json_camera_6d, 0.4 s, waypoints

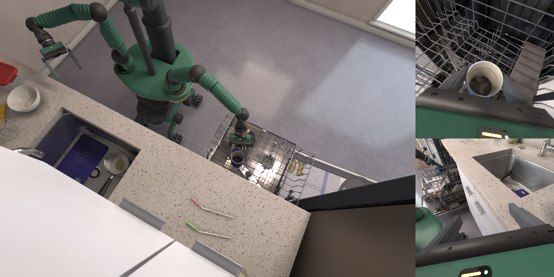R -740 -355 1190, 50 83 26, -73 56 -38, 110. L 172 111 1278, -3 90 43, -99 -9 12, 78. Base. Camera 2000, 1 -34 -94
{"right": {"position": [-0.740, -0.355, 1.190], "rotation": [0.461, 0.000, -0.888, -0.734, 0.562, -0.381], "gripper": 0.110}, "left": {"position": [0.172, 0.111, 1.278], "rotation": [-0.148, 0.425, -0.893, -0.989, -0.093, 0.119], "gripper": 0.078}, "base": [0.000, 0.000, 0.000]}

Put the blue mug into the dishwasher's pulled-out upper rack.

{"right": {"position": [-0.740, -0.355, 1.191], "rotation": [0.460, -0.001, -0.888, -0.735, 0.561, -0.381], "gripper": 0.110}, "left": {"position": [0.171, 0.119, 1.299], "rotation": [-0.148, 0.426, -0.893, -0.988, -0.093, 0.120], "gripper": 0.068}, "base": [0.000, 0.000, 0.000]}
